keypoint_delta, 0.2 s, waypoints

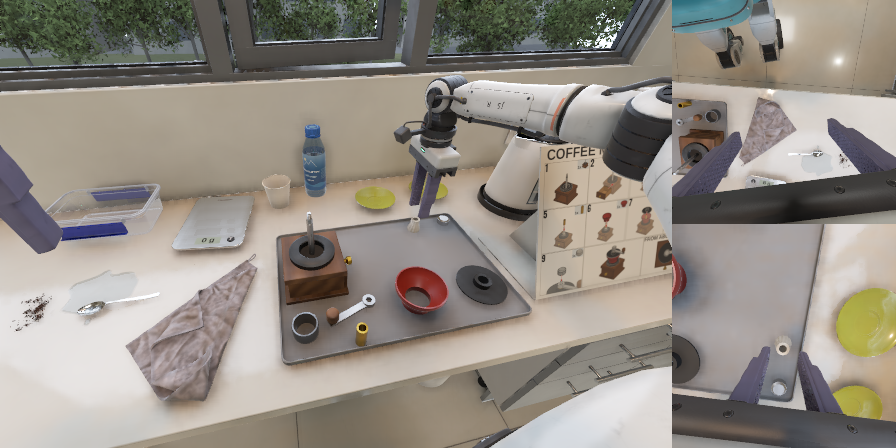R 208 391 538, 0 100 0, -20 0 98, 42. L -291 135 125, 0 100 0, -91 0 -41, 128. Base. Camera 467, 0 64 77, 100 0 0

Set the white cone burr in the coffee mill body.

R500500499500500502500500502 L500500500 B500500500
